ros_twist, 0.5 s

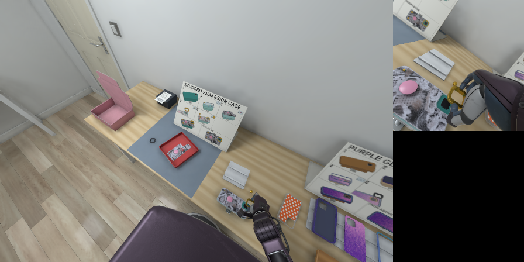R 340 -100 64, 1 14 -99, 100 0 1, 21, tips 14 16 91, 14 61 92, 6 38 52, -8 35 47, -18 35 43. Base. Camera 110 39 771, 49 34 -80, 56 -83 0

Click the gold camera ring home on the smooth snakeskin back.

twist: {linear: {x: -0.020, y: 0.017, z: -0.020}, angular: {x: 0.00, y: 0.00, z: 0.00}}
gripper: {position: 0.006}
thumb: {thumb_x: 0.000, thumb_y: 0.000, thumb_z: 0.000}
index: {index_x: 0.000, index_y: 0.000, index_z: 0.000}
middle: {middle_x: 0.000, middle_y: 0.000, middle_z: 0.000}
ring: {ring_x: 0.000, ring_y: 0.000, ring_z: 0.000}
little: {little_x: 0.000, little_y: 0.000, little_z: 0.000}
cmd_vel: {linear: {x: 0.000, y: 0.000}, angular: {z: 0.000}}
